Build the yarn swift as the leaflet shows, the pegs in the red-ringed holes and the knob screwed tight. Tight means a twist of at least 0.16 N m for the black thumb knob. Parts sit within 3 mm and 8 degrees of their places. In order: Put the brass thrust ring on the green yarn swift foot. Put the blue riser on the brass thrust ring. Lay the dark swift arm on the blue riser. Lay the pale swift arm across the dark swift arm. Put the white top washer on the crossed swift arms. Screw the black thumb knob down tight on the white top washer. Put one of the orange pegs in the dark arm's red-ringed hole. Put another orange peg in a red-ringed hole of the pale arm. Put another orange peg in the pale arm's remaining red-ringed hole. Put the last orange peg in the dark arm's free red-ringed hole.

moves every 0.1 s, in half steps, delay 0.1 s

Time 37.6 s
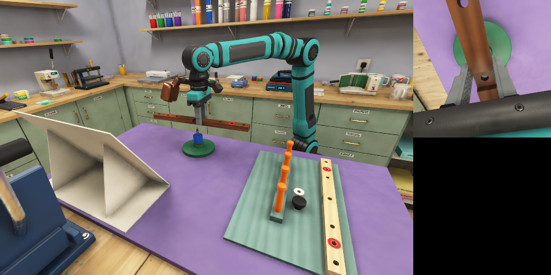C528 R491580427500600499457500410030

R501504502501502502500
R502498501
hold
hold
hold
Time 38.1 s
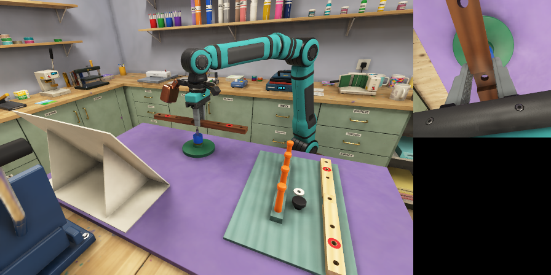C528 R490582428500600500455500411030

hold
R504496499
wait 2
R504506501
R504514501
R504520501
R502518499
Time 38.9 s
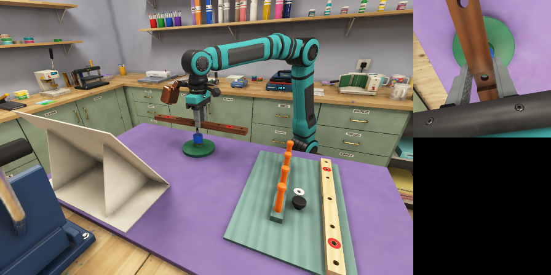C528 R490583428500600500455500411030

R502520499
R502524499
R502532501
R502536501
R502532501
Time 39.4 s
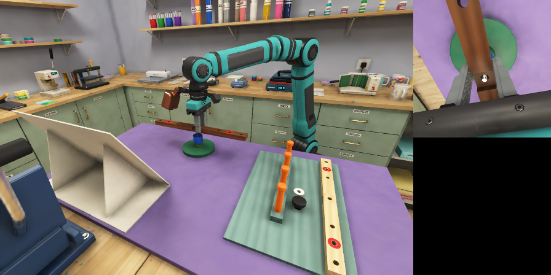C528 R490589428500600500455500411030

R502524501
hold
hold
hold
R504498499500500500514
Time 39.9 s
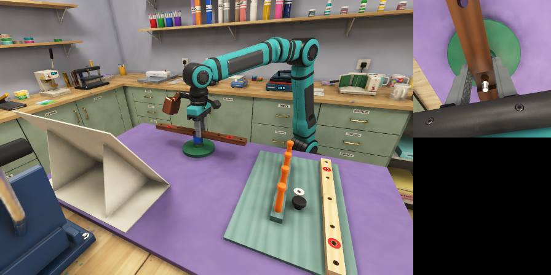C528 R490594428500600500455500411030

hold
hold
hold
R502494501
R502482501
R502464501
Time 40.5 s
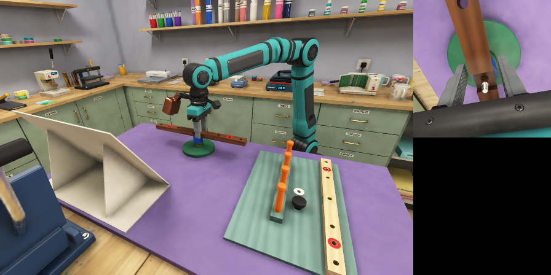C528 R490594428500600500455500411044

R506438498500496500500
R512418491500494500500
R532416471500486500500
R556426446500478500500
R580450421500468500500
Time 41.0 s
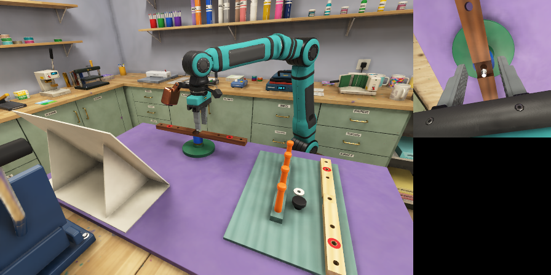C528 R492582427500600500458500409044

R595470407500462500500
R602486401500456500500
R602494401500454500500
R601498403500452500500
R597500406500452500500
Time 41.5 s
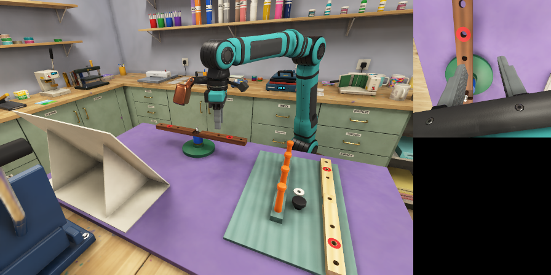C528 R510576408500600500484500401044

R594502409499450498500
R591502412498450499500
R587502415498450499500
R585500415498452499500
R585500415499452498500
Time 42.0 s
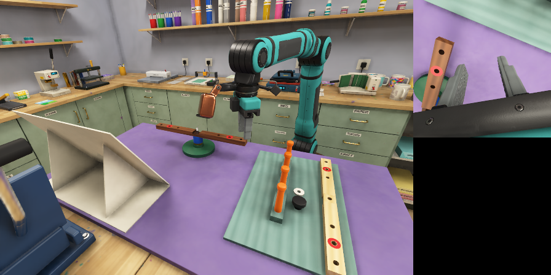C528 R529576389500600500520501402044

R585502415500452500500
R587502415500450500500
R589500414498450501500
R591500412498450499500
R590502410498452499500
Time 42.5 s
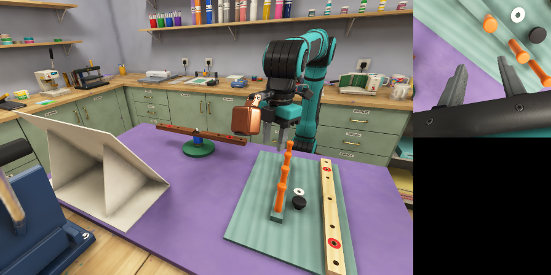C528 R547577371499600501554501416044

R593506407499452498500
R597510404499452498500
R595530407499454498500
R589554414499458498500
R570582434498464499500
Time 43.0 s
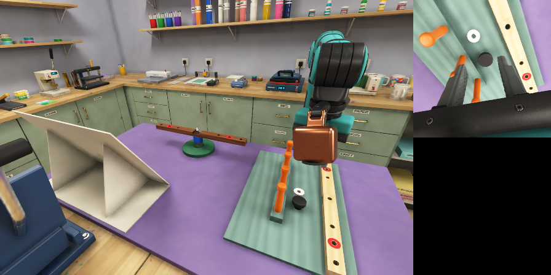C528 R566579351500600501580501440044

R548598454498470499500
R525590477498480499500
R509568494500488500500
R502536501
hold
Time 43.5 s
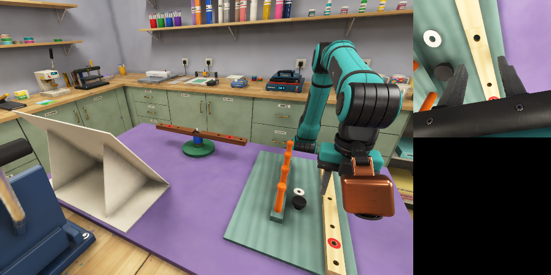C528 R576596341500600500590500457044

hold
hold
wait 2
R497498503
hold
R497498505
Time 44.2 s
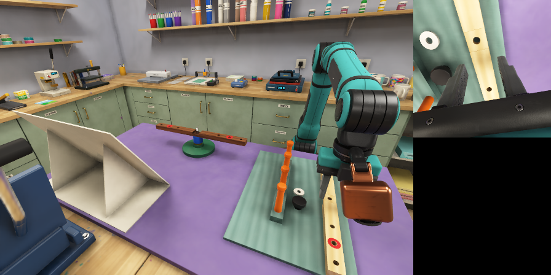C528 R576598341500600501591500458044

hold
hold
hold
R499510502
R499524502
R499540502
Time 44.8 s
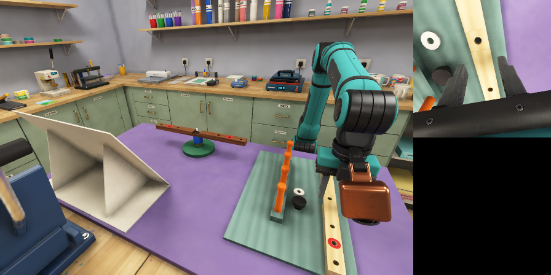C528 R576599341500600501591500458044

R501546502
R501540502
R501530502
hold
R501506502
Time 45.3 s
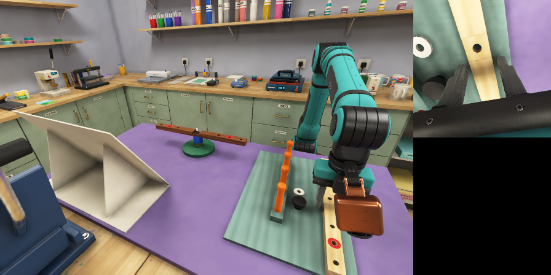C528 R576607341500600501591500458044

hold
R501498502498500501475
hold
hold
hold
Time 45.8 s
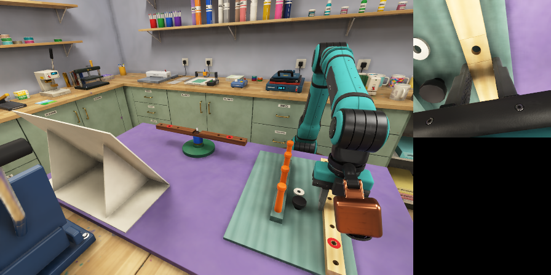C528 R576608341500600500591500458030

R499496502
R499488502
R499478502
R501460502
R501448502
R501446502
R501456502
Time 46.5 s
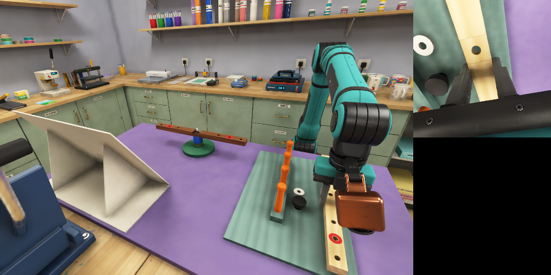C528 R576604341499600500591500458030

R501472502
hold
hold
R499496504
hold
hold
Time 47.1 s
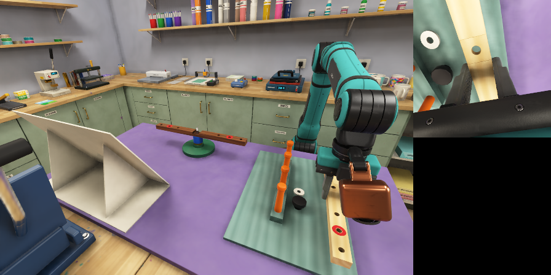C528 R576598341499600500591500458030

R501482502
R499466502
R494432508
R486406516
R467390531
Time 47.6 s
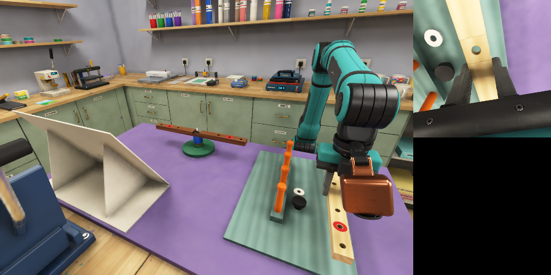C528 R576594341499600500591500458030

R447394549501502498500
R423418570
R408442582
R398468591
R394482594
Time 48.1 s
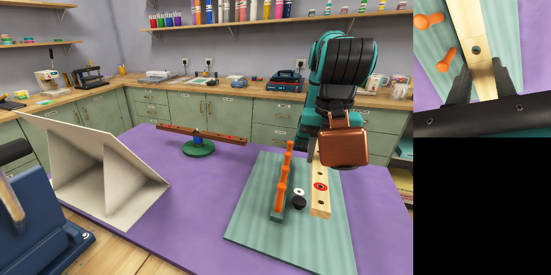C528 R564575351501600500590499457030

R395492596
R395494596501502502500
R395496596
R395494596
R395492596
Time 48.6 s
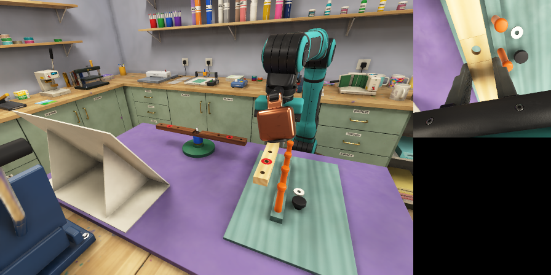C528 R542573371501600500590499457030

R395492596
R395494596
R394496594
R394496594
R394494594501502502500
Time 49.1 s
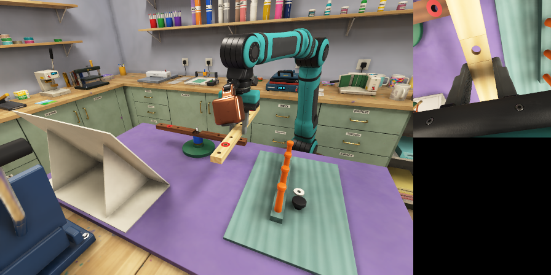C528 R520572391501600500590499457030

R397494595
R397494595
R397500595
R398508591
R410524582
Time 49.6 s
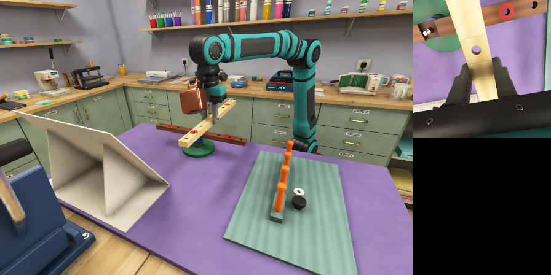C528 R498572411500600499590500456030

R429538566
R455544543
R479542522
R496526507
hold
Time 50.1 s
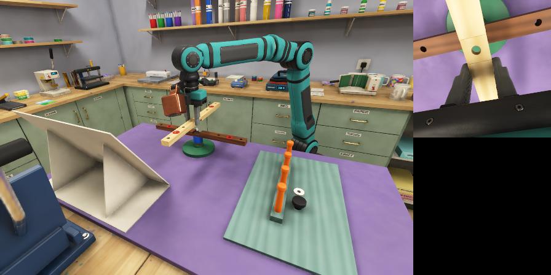C528 R483580423500600500590500456030

R502500501
hold
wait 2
R504496499
R506496498
R508496498
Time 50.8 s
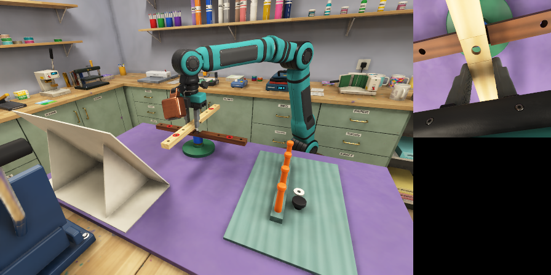C528 R483582424500600500590500456030

hold
hold
hold
R502504499
R502512501500502500500
R502518501
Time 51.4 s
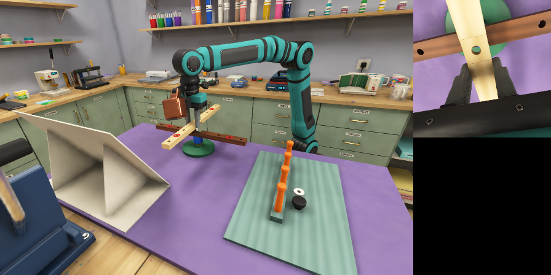C528 R484582423500600500590500456030

R502520501
R502520499
R502524499
R502526501
R502528501
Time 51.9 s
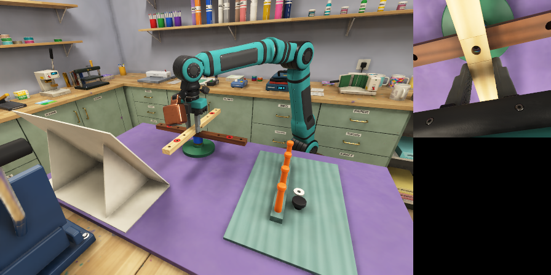C528 R483587423500600500589500455030

R502524501
R504518501
R504508501
hold
R502498499
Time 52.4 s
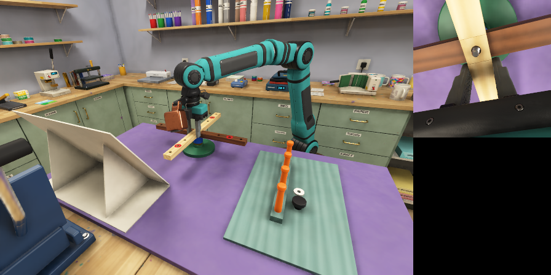C528 R484592423500600500589500455030

hold
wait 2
R502498501
R502502501
R502504501
R502504501
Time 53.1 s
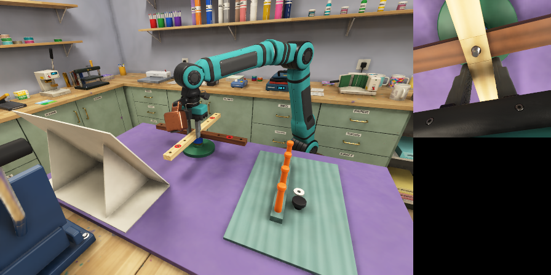C528 R483593423500600500589500455030

hold
hold
hold
R504498499500500500515
hold
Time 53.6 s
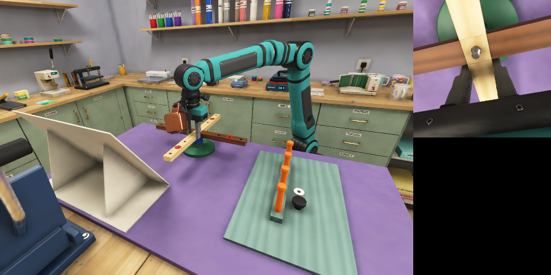C528 R483594423500600500589500455030

hold
R502496501
R502494501
R502482501
R502464501
R506434498500496500500
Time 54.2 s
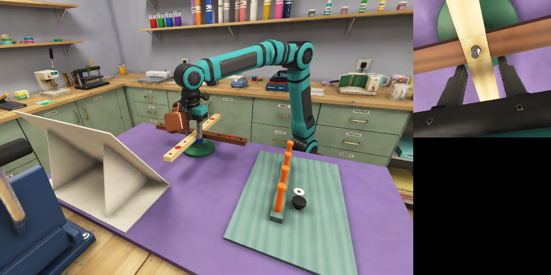C528 R483593423500600500589500455045

R511410493500490500500
R528406480500484500500
R550422462500478500500
R577452440500468500500
R596478425500460500497
